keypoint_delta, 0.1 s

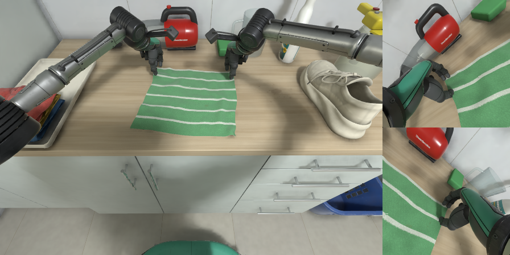R 137 390 543, 1 100 2, -1 -2 100, 32, tips 15 23 124, 24 70 125, 6 70 125, -10 40 66, -21 39 60. L -123 388 564, 1 100 3, -10 3 -99, 32, tips 15 -23 124, 24 -70 125, 6 -71 125, -10 -41 66, -21 -39 59. Base. Head 0 46. Camera 1293, 0 80 60, 100 0 0

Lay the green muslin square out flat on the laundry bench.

R500504501500501496500501505t500500500i500500500m500500501r500500500l500500500 L501505501500500503500502494t500500500i500500500m500501500r500500499l500500500 B500500500
